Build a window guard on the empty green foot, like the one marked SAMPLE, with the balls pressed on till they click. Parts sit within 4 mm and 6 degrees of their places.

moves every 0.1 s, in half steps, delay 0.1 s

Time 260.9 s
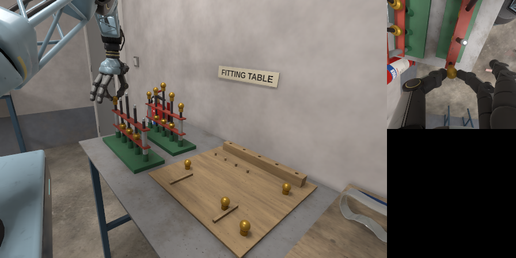C522 R407559500497600496439495421018t500479675i530595676m500520677r470594676e437467393

R500532500
hold
hold
R500512498
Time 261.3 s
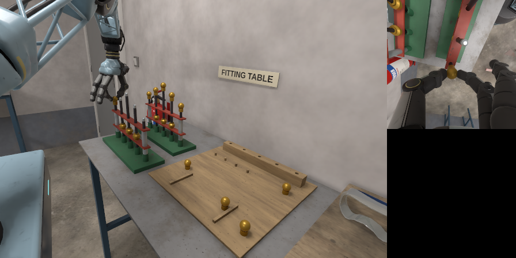C522 R407559500497600497439495421018t500479675i530595676m500521677r470594676e437467393

R500496498
R500482500
R500470500
R500470498
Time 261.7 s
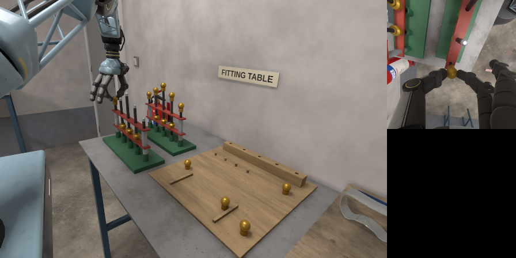C522 R407558500497600496439495421018t500479675i530595676m500521677r470594676e437466393

hold
R502496500
hold
hold
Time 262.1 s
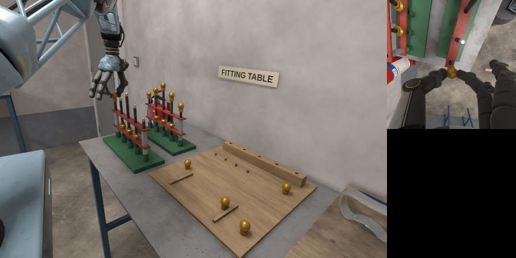C522 R407555500497600496439495421018t500479675i530595676m500521677r470594676e437466392

hold
R500498498
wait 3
R500506500
R500514500
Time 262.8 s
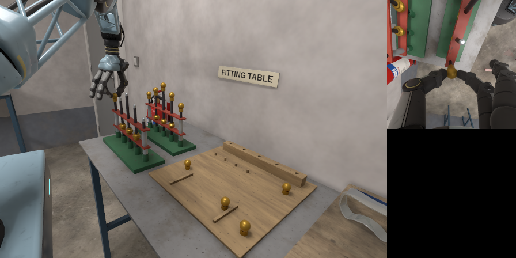C522 R407555500497600496439495421018t500479675i530595676m500520677r470594676e437466392

R500520500
R500516500
R500508498
hold
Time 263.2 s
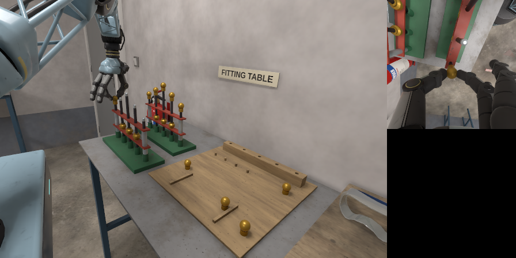C522 R407559500497600496439495421018t500479675i530595676m500520677r470594676e437467393

hold
hold
R502500498t500517493m500474489
Rt500499500m500499500
Rm500500501
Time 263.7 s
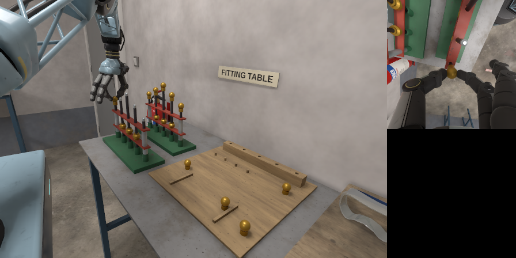C522 R407559500497600496439495421019t500478675i530595676m500521677r470594676e437467393

Rm500500499
R500502500t500500499m500500499
hold
Rt500495500i500502499m500504500r500502499
Rt500490501i500515492m500509501r500515492
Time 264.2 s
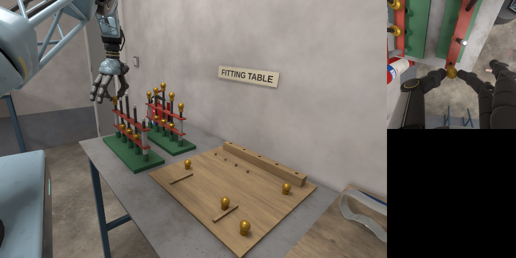C522 R407559500497600496439495421024t500476675i530595676m500523677r470594676e437467393

Rt500489501i500520489m500510501r500520489
Rt500493501i500520488m500505501r500517490
Rt500497500i500515489r500514490
Ri500510492r500511491
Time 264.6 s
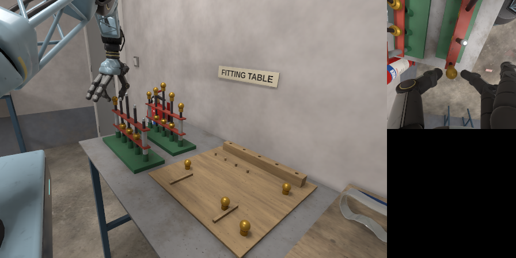C522 R407559500497600496439495421042t500466676i530617664m500532678r470614665e437467393

Rr500509493
Ri500505496
hold
hold
R502478498i500502498
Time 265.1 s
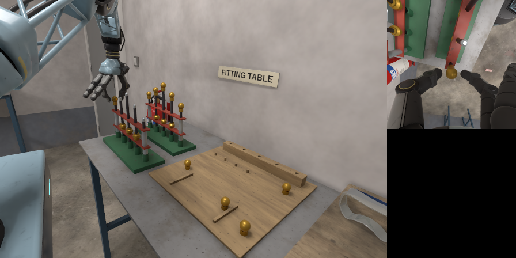C522 R407559500497600496439495421043t500466676i530623659m500532678r470625657e437467393

R504454496
R511422489
R522410478500502500500
R540410461500504500500
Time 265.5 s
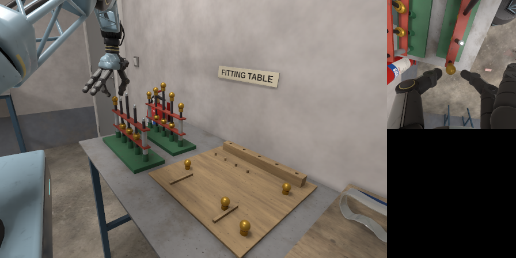C522 R408551499497600496439495421043t500466676i530623659m500532678r470625657e438463391

R556428444498504500500i500503497
R571452430498506500500
R576474423498506500500
R580496419498506500500e545428429
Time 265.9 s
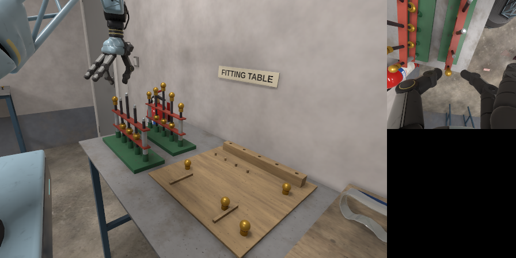C522 R418536489497600496437495422043t500466676i530623659m500532678r470625657e445449380

R580510419498506500500e539438431
R578520421500506500500
R578526423498506500500
R578530423498506500500
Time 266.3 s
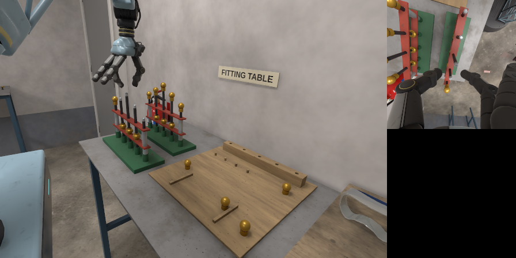C522 R436538471496600497433496426043t500466676i530622659m500532678r470625657e456433363

R578534423498506500500
R578536423498506500500
R576536421498506500500
R576536423500506500500
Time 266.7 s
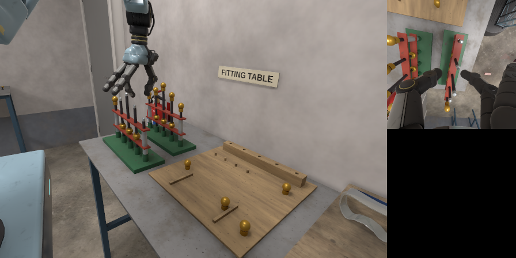C522 R452545456496600497430495429043t500466676i530622659m500532678r470625657e462427352

R576536423500506500500
R578534423500508500500
R578536423498508500500e516482460
R576534423498506500500
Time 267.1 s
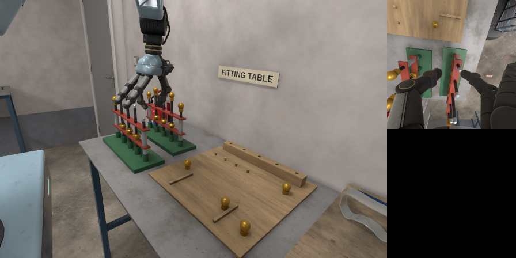C522 R465552442496600497427495431043t500466676i530622659m500532678r470625657e466423345

R574534424498506498500
R576536423500506498500
R576536423500506500500
R576536423498506500500
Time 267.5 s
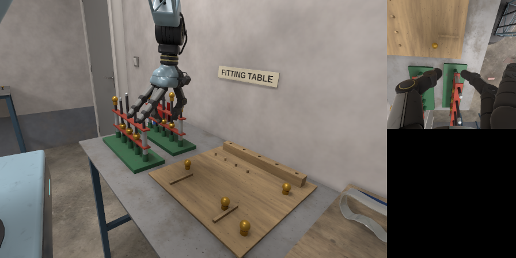C522 R482560425496600497424495435043t500466676i530622659m500532678r470625657e472420335

R578534425498506500500
R576536425500506500500
R576536423500506500500
R576538423500506498500
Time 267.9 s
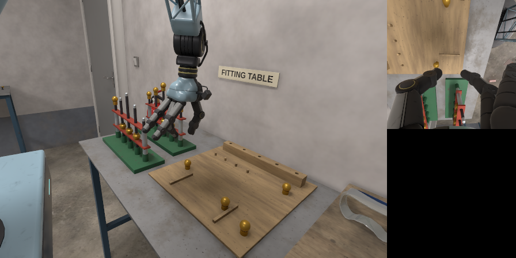C522 R496566411495600497422494438043t500466676i530622659m500532678r470625657e476420331

R574542426500506498500
R572546426498506500500e533508484
R573548428498506500500
R571554430500506500500
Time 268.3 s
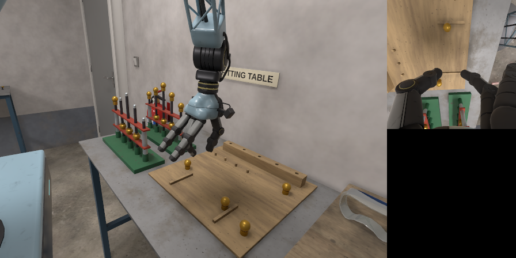C522 R511575396495600497419495441043t500466676i530622659m500532678r470625657e483421326

R569560432500506498500
R560566439500506498500
R547570451
R531562469500502500500
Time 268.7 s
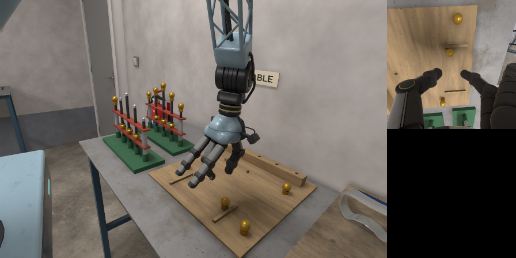C522 R525587382495600497417495445043t500466676i530622659m500532678r470625657e493425324

R516548484
R506526495
hold
hold
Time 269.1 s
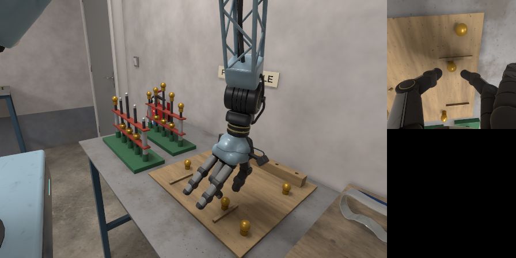C522 R529597378495600497416494446043t500466676i530622659m500532678r470625657e500431326

hold
hold
R498518498
R494534499
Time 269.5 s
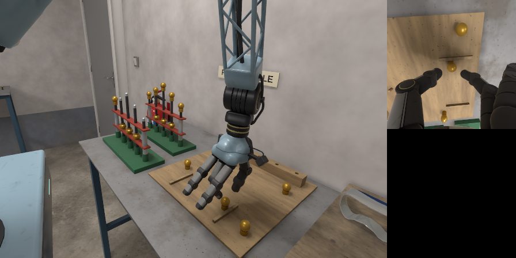C522 R529597378495600497416495446043t500466676i530622659m500532678r470625657e500431326

R494542499500502500500
R498536500
R500522498
hold
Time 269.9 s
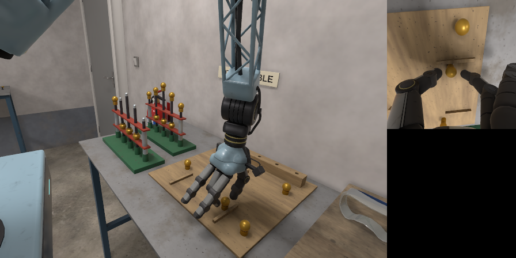C522 R528605378495600497416495446043t500466676i530622659m500532678r470625657e503436330

hold
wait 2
Rt500501500i500502498m500498499
Rt500504500m500494499
Rm500495500
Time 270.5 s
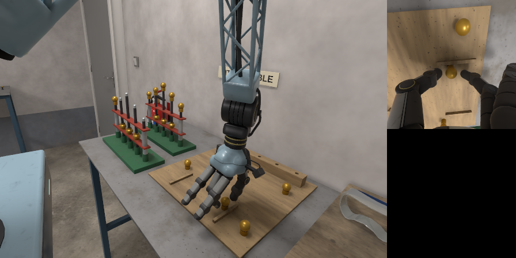C522 R528605378495600497416495446042t500466676i530622659m500531678r470625657e503436330

Rt500504500i500503497m500496500
Rt500504500m500496500
Rt500504500m500495500
Rt500504500
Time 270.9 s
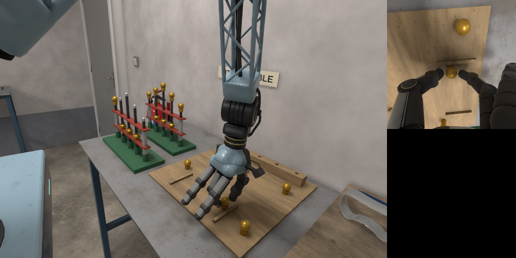C522 R528605378495600497416495446030t500471676i530621660m500525678r470625657e503435330

Rt500504500m500496500
Rt500504500m500495500
Rt500501500m500499500
Rt500511496i500502498m500482493r500498502
Rt500524490i500499501m500465482r500495505
